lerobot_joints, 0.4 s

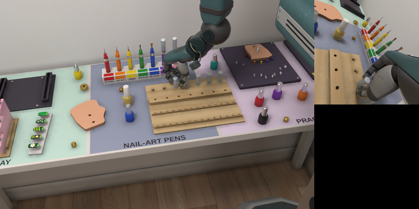R joints -45 72 111 -40 0, 382 339 33, 0 0 -100, 71 70 0, 11, tips 15 29 124, 15 65 126, 6 44 74. Torso joints 825. Base. Camera -391 500 674, 72 -9 -68, -17 -98 -5
{"j1.pos": -44.5, "j2.pos": 72.1, "j3.pos": 110.8, "j4.pos": -39.9, "j5.pos": 0.2, "grip.pos": 11, "thumb_x.pos": 15.3, "thumb_y.pos": 28.9, "thumb_z.pos": 124.2, "index_x.pos": 15.5, "index_y.pos": 65.4, "index_z.pos": 125.8, "middle_x.pos": 6.3, "middle_y.pos": 43.7, "middle_z.pos": 74.0, "t1.pos": 825.4, "forward.pos": 0.0, "left.pos": 0.0, "turn_left.pos": 0.0}

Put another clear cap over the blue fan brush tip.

{"j1.pos": -44.6, "j2.pos": 72.2, "j3.pos": 110.7, "j4.pos": -39.9, "j5.pos": 0.2, "grip.pos": 3, "thumb_x.pos": 15.3, "thumb_y.pos": 32.9, "thumb_z.pos": 124.2, "index_x.pos": 15.5, "index_y.pos": 58.4, "index_z.pos": 124.8, "middle_x.pos": 6.2, "middle_y.pos": 43.9, "middle_z.pos": 73.7, "t1.pos": 825.4, "forward.pos": 0.0, "left.pos": 0.0, "turn_left.pos": 0.0}
